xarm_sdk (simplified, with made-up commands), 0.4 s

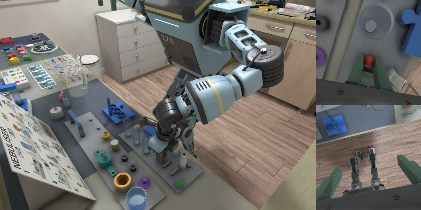R 396 -136 434, 0 0 -100, 0 -100 0, 110. L 522 394 31, 2 -13 -99, -98 -18 1, 21. Base. Camera 835 755 613, -51 -62 -60, -78 63 0
right.set_servo_cartesian([396.0, -136.0, 433.6, 180.0, 0.1, 0.0])
right.set_gripper_position(850)
left.set_servo_cartesian([522.5, 394.4, 30.8, 179.6, -7.3, -79.4])
left.set_gripper_position(159)
base.move(0.0, 0.0, 0.0)

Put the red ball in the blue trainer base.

right.set_servo_cartesian([395.5, -136.2, 433.9, 180.0, 0.1, 0.0])
left.set_servo_cartesian([521.9, 384.3, 107.7, 179.4, -6.2, -77.6])
left.set_gripper_position(142)
base.move(-0.2, -0.2, 0.0)
